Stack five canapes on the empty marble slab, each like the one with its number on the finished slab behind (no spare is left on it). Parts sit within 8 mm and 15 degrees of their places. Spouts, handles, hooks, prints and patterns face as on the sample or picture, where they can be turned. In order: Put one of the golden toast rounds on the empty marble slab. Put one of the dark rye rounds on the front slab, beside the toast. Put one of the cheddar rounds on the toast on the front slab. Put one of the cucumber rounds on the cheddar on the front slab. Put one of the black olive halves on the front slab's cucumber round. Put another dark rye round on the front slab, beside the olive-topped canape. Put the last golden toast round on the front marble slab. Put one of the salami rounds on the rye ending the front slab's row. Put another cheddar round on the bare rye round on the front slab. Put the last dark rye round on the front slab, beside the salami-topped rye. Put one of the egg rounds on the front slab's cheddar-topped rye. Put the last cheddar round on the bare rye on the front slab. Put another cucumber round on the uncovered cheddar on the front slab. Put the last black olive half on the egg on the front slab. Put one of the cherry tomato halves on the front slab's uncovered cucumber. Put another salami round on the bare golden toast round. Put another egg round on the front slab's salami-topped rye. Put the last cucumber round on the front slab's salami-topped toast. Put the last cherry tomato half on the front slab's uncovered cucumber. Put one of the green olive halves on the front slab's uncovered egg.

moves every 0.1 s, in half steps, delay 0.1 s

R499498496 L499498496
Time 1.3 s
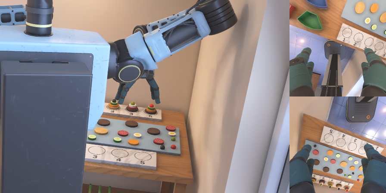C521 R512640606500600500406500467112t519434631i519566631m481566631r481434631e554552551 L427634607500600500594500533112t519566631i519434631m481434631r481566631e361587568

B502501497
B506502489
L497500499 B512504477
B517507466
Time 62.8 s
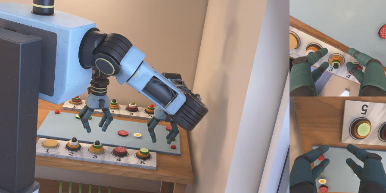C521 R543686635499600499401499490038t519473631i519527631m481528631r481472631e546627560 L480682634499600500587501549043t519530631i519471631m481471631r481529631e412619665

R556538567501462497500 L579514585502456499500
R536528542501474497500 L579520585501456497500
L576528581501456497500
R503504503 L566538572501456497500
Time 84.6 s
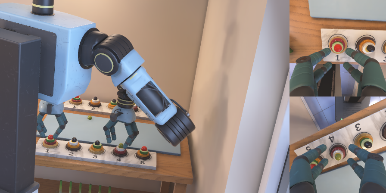C521 R501684613497600494410500543048t519467631i519532631m481532632r481468631e539636550 L438684615500600500600500499036t519527631i519475631m481476630r481524630e388617672

R562414491508500497500e553424477 L484426586m500496500r500504500
R585430487507500495500 L477438608
R596452485 L462456620
R592468484 L445468621r500501500
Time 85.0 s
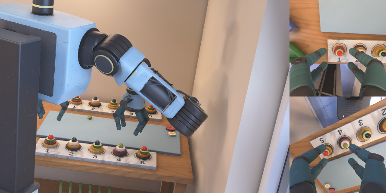C521 R513668612500600500410500543049t519467631i519533631m481533631r481468631e548621543 L435670631501600500600499499049t519532631i519468631m481468631r481532631e371604675

R562482491 L428480615
R530492496 L415486609
L408490605503500501500
L406492601
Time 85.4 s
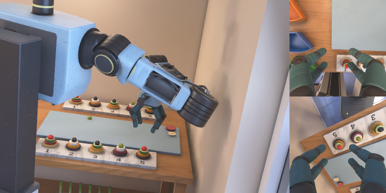C521 R523665610500600500410500543049t519467631i519533631m481533631r481467631e551615539 L426667648501600499600499499049t519532631i519468631m481467631r481533631e353598670

L419492595
L438494583
L463496558
L483498529
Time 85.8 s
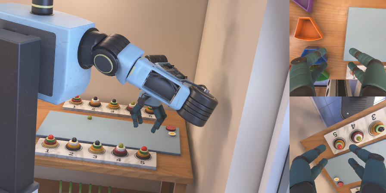C521 R523665610500600500410500543049t519467631i519533631m481533631r481467631e551615539 L411666665501600500600499499049t519532631i519468631m481467631r481533631e337595659

L494498508
hold
hold
hold
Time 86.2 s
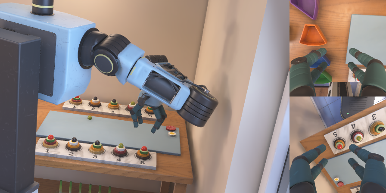C521 R523665610500600500410500543049t519467631i519533631m481533631r481467631e551615539 L409665669500600500600500499049t519532631i519468631m481467631r481533631e335594658

hold
hold
R499500496
hold
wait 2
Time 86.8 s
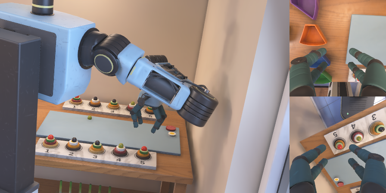C521 R523665610500600500410500543049t519467631i519533631m481533631r481467631e551615539 L409665669500600500600500499049t519532631i519468631m481467631r481533631e335594658

hold
hold
hold
hold
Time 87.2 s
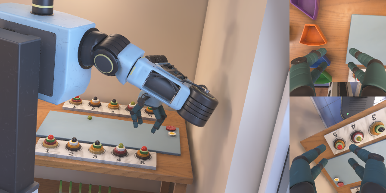C521 R523665610500600500410500543049t519467631i519533631m481533631r481467631e551615539 L409665669500600500600500499049t519532631i519468631m481467631r481533631e335594658

hold
hold
hold
hold
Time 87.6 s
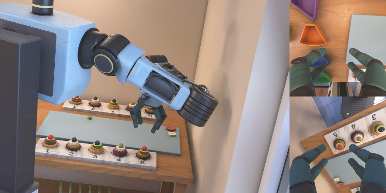C521 R523665610500600500410500543049t519467631i519533631m481533631r481467631e551615539 L409665669500600500600500499049t519532631i519468631m481467631r481533631e335594658

done
